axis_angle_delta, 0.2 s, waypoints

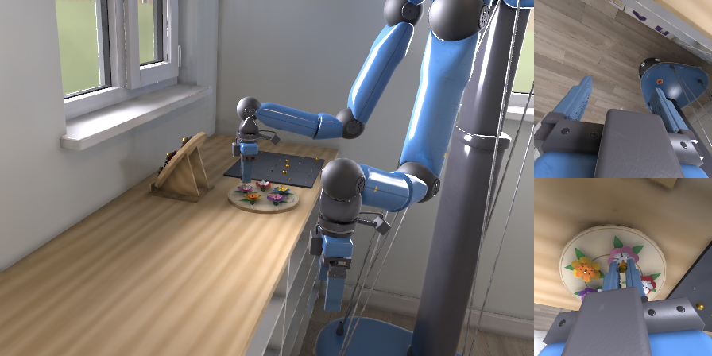R 516 -173 63, 0 0 -100, 24 -97 0, 14. L 329 487 92, 0 0 -100, 0 -100 0, 94. Base. Camera 478 1282 603, -2 -94 -35, -100 0 6

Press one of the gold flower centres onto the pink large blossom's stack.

right position: 0.0 0.0 -0.7; rotation: -0.06 -0.05 -1.00 0.1; gripper: 0.7
left position: 0.0 0.0 0.0
base: 0.0 0.0 0.0
